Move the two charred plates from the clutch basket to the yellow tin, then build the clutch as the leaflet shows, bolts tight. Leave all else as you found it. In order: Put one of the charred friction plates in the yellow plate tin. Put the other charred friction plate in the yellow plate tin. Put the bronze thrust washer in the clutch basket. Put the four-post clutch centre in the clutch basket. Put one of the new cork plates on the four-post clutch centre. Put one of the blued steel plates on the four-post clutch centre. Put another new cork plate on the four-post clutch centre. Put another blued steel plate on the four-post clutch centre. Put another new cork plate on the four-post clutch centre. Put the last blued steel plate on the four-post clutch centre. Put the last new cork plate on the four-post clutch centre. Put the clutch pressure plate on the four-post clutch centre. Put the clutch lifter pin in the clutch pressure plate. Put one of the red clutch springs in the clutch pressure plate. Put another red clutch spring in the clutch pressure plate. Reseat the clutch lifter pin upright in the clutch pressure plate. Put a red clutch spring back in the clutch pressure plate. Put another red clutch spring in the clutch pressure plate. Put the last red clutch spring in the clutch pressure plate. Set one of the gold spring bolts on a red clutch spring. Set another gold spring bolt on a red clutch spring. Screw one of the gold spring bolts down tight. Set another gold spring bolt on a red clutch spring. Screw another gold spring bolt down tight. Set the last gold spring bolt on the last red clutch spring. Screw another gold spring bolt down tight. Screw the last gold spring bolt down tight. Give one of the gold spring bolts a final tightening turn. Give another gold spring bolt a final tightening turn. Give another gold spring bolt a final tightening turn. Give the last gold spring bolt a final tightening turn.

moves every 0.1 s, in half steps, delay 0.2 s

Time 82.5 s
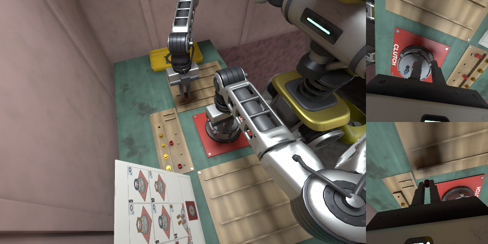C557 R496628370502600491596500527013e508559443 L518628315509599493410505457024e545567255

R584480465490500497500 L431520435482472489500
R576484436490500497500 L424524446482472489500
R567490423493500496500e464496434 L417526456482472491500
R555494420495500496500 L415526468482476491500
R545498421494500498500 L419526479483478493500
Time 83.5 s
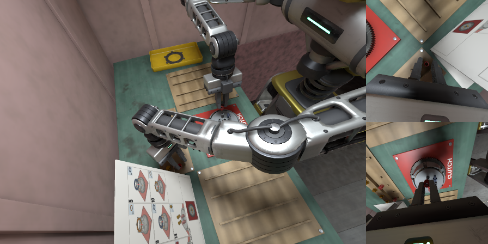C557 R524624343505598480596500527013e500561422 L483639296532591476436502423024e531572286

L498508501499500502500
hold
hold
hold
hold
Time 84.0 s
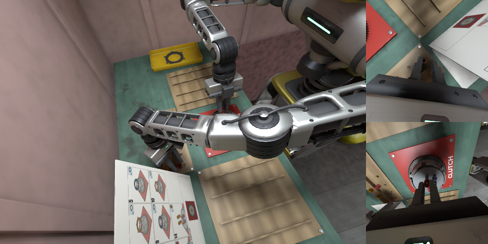C557 R524626342506598480596500527013e500562422 L482641297531591475437500423024e531573289

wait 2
R500502500
R502506501
R502508501
R500506500
R501504498
R501504496502500501500
R501504496506500502500
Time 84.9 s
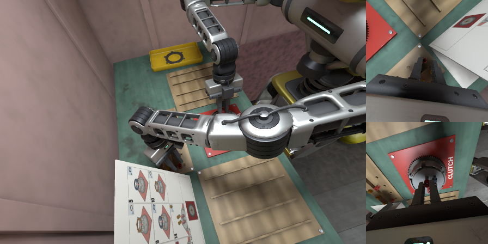C557 R524628342506598480596500527013e500563421 L482641297531592475437500423024e531573289

R501504498510500503500
R501502498508500502500
hold
hold
R501506498512500503500
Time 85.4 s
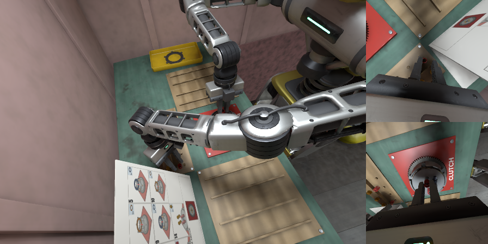C557 R524628342504599486596500527013e500562417 L482641297531592475437500423024e531573289

R501512498523500506500
R501514498523500506500
R500514500513500504510
R500508500506500502507
hold
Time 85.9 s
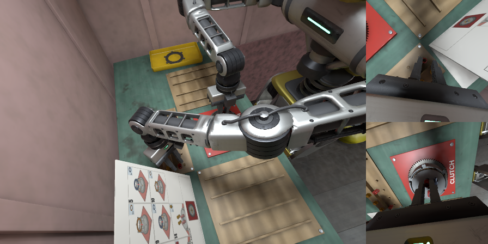C557 R524631341500600499596500527013e499562408 L482641296531592475437500423024e531573289

R500500500
hold
R500498500
R499494502500498500500
R496488507500494500500
R491486516500488500503
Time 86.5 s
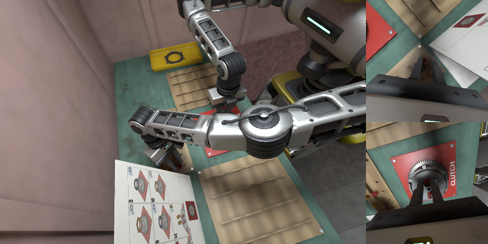C557 R524631341500600501596500527020e499562407 L482641297531592475437500423024e531573289

R483486531500478500500e499480535
R476488541498468499500
R475490547500464500500
R473492551500464500500
R473494551500464500500
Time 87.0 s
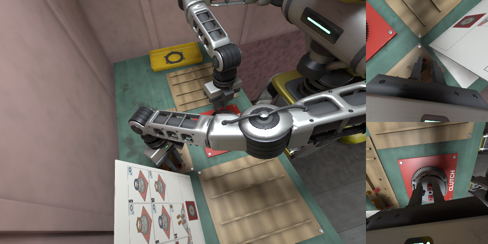C557 R520628349500600500589500545023e500558418 L482641297531592475437500423024e531573289

R473496551500462500500
R474496549500462500500
R472496548500462500500
R473498551500462500500
R473500551502462501500
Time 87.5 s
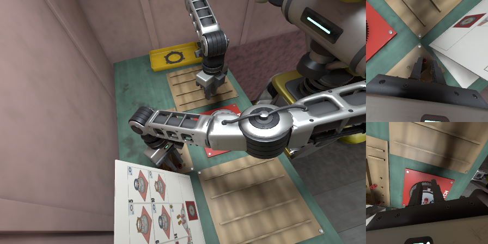C557 R513626362500600500568500573023e504556434 L482641297531592475437500423024e531573289

R473502551502462501500
R472504548500464500500
R475506545500466500500
R479510540500470500500e521496535
R486514529500478500500
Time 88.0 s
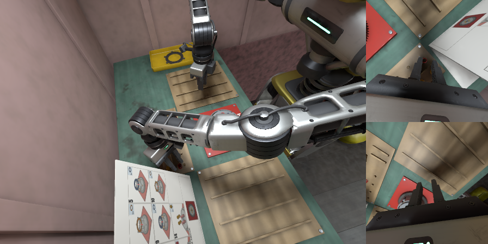C557 R506627376500600500539500592023e510556448 L482641297531592475437500423024e531573289

R491512516502488501500
R496508507502494501500
hold
hold
hold
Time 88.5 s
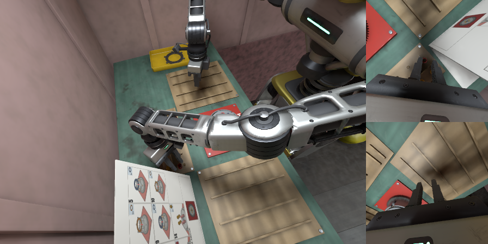C557 R503629382500600500525500597023e512556451 L482641297531592475437500423024e531573289

R504500493500506500500 L511498505502504501500
R509498484500512500500 L526494511506508502500
R513496475500518500500 L542490514509512505500
R517496469500522500500 L556486516513516506500
R521496462500528500500 L566482516517520507500
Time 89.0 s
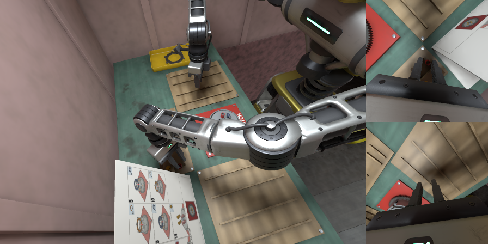C557 R504629379500600500533500595023e511556448 L487640299528593476432502426024e533572279

R523494454500534500500 L576478511519524507500
R526494451500536500500 L583476500520528510500
R527494449500538500500 L584476488520530512500
R528494450500538500500 L579474476518530511500
R527494447500538500500 L574474465518530511500
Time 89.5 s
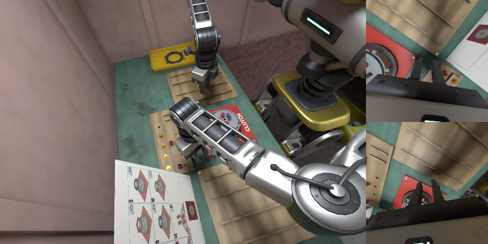C557 R511628366500600501560500580023e505557436 L507634300515598487417505445024e546568253

R527496447500538500500e483496443 L569476453515530513500e592482422
R527496449498540499500 L561478446513528512500e596478431
R527496449498540499500 L549482451512522510500
R528498450500538500500 L533488463507516506500
R526498451500536500500 L517492478503510503500
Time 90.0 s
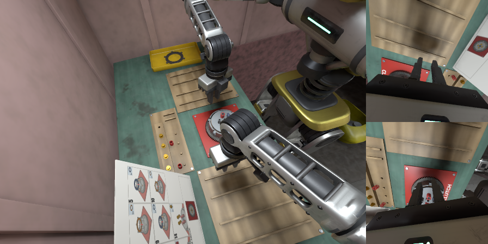C557 R518626352500600500585500553023e500557421 L525628288501600499405501469024e571564234

R523500454500534500500 L505498491
R518504464500528500500 L501500498
R512510478500518500500
R507510490
R503506497
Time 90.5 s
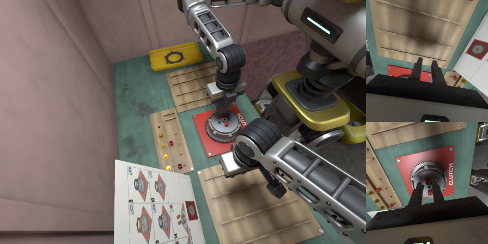C557 R524627342500600501596500528023e499559408 L527627285500600500404500473024e576563232

hold
hold
hold
R500500500500502500500
hold
hold
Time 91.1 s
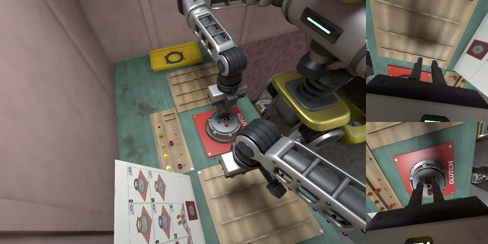C557 R524628341500600500596500527023e499559407 L527627285500600500404500473024e575563232

R500510500
R501518498
R501518498
R500514500
R499512502
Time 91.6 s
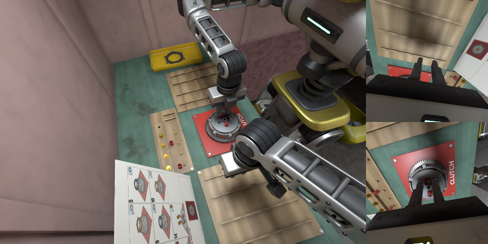C557 R524631341500600500596500526023e499561407 L527627285500600500404500473024e575563232

hold
R500502500
R501500498500500500484
hold
R500500500
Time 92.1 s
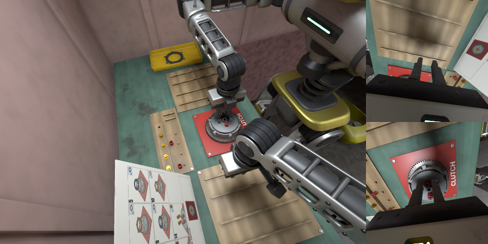C557 R524632341500600501596500527014e499562407 L527627285500600500404500473024e575563232

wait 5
R500498500
R500492500
R500484500
R500478500
R498474501
R495476511
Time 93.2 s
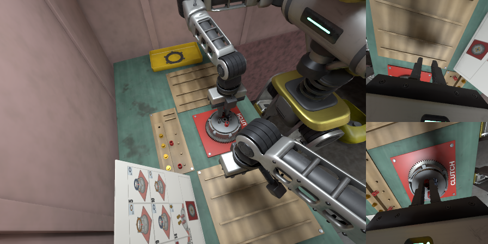C557 R524630341500600501596500526013e499560407 L527627285500600500404500473024e575563232

R489484524
R476496547
R466506571e508494583 L499500502
R462516585e515496595 L500498515
R461522589e523504598 L500498531
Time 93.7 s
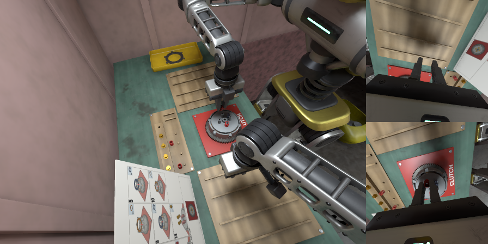C557 R521626349500600500596500527013e500558419 L527627285500600500404500473024e575563232

R458526590e531506598 L499496558
R458528590e536504593 L500496581
R458528590 L500494596
R459528588 L501496602
R461530589 L500498606
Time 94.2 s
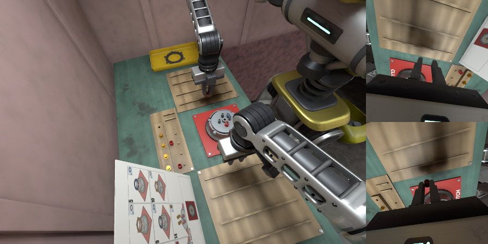C557 R508633376500600500596500527013e509559445 L527626302500600500404500473024e562565239

R460532584 L500498604
R467532574 L501500594
R473528559 L501504577
R484526535 L499510548
R494524515 L500514523
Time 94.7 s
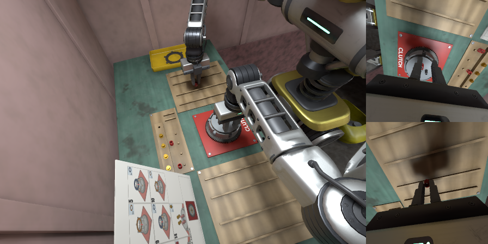C557 R499641397500600500596500527013e521562461 L527626328500600500404500473024e543568258

R497516503 L500510508
R498510499
R501506498
hold
hold
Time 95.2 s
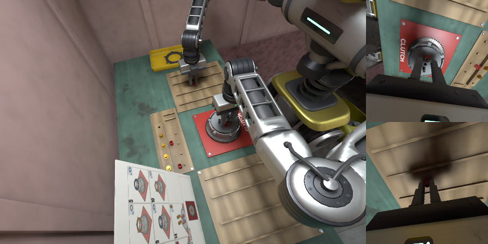C557 R498646399500600501596500527013e521563461 L527628331500600500404500473024e541569261

R500500500500500500510
hold
hold
hold
hold
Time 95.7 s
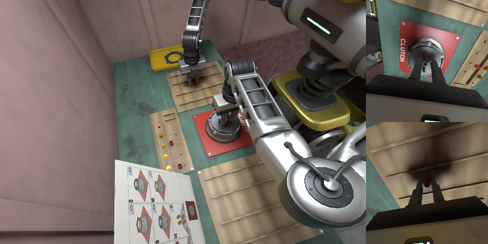C557 R498646399500600501596500527023e521563461 L527628331500600500404500473024e541569261

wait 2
R500498500
R500496500
R500488500
R500478500
R500468500e505486505
R500466500e504480507
R501478498
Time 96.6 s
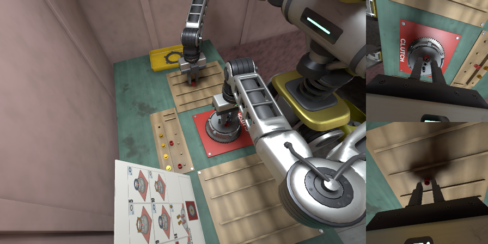C557 R498640399500600500596500527023e522561462 L527628331500600500404500473024e541569261

R500492500
hold
hold
L500510500
L500518500
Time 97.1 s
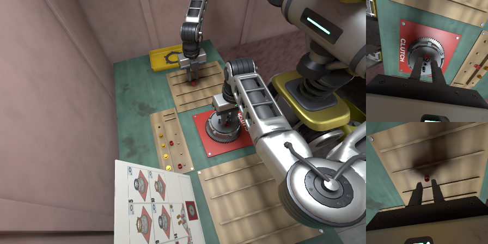C557 R498638399500600501596500527023e522560462 L527628331500600500404500473024e541569261

L500518500
L500514500
L500510500
L500508500
hold
